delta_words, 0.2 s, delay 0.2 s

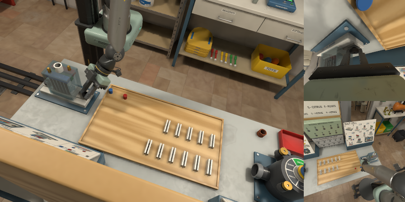R -198 701 516, -54 73 -42, 62 0 -79, 25. Base. Camera 757, 10 81 58, 99 -13 0

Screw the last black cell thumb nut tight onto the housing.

R right 0 cw 3 close 25 B500500500
